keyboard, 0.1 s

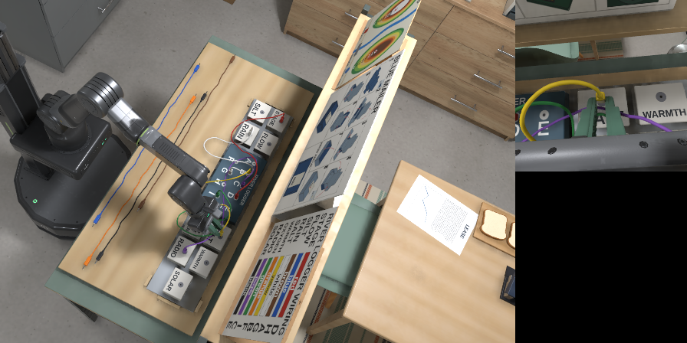R 115 1566 480, 52 82 -25, -43 0 -90, 11. Base. Camera 1667, 14 90 40, 99 -16 0

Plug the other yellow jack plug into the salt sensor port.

> f1 x11
